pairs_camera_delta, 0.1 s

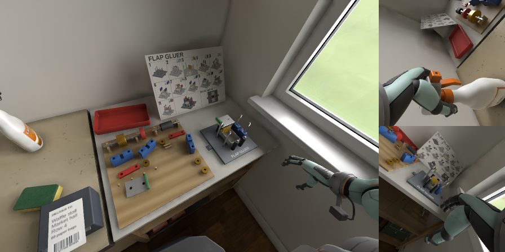R 348 166 482, -14 51 85, -26 -85 46, 64, tips 13 1 105, 18 78 105, 4 77 105. L -612 -72 419, -41 36 84, -65 54 -54, 52, tips 13 -6 105, 17 -71 106, 3 -71 106. Base. Head -22 36. Camera 1258, 9 -65 -76

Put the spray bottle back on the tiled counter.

R: position x=+0 y=+0 z=+0 rotation rx=+0.0 ry=+0.0 rz=+0.0 grip=-1 thumb thumb_x=+0 thumb_y=+0 thumb_z=+0 index index_x=+0 index_y=+0 index_z=+0 middle middle_x=+0 middle_y=-1 middle_z=+0 | L: position x=+0 y=+0 z=+0 rotation rx=+0.0 ry=+0.0 rz=+0.0 grip=+19 thumb thumb_x=+0 thumb_y=+13 thumb_z=-1 index index_x=+0 index_y=-7 index_z=+0 middle middle_x=+0 middle_y=-6 middle_z=-1 | base forward=+0 left=+0 turn_left=+0.0 | head pan=+0.2 tilt=+0.1
